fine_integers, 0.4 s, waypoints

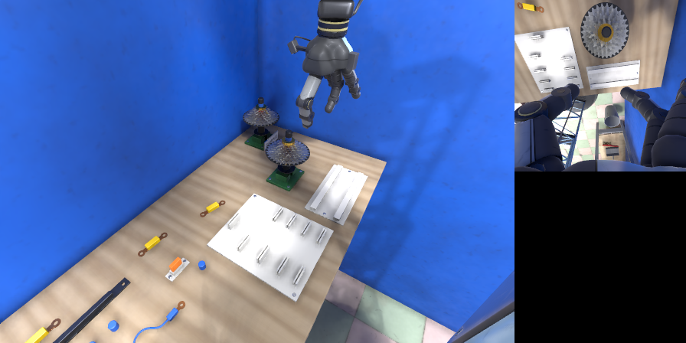R 602 -152 281, 1 -1 -100, 25 -97 1, 70, tips 0 -48 175, 30 125 157, 0 45 177, -30 125 157. Camera 184 282 597, 64 -39 -66, -53 -85 -1
60175,-15205,28070,31068,3938,66,6974,0,-4770,17489,3034,12468,15695,0,4534,17666,-3034,12459,15704

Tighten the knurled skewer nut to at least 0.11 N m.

56319,-15732,29330,30492,7642,-16,6980,0,-4807,17419,3034,12477,15686,0,4520,17675,-3034,12516,15661
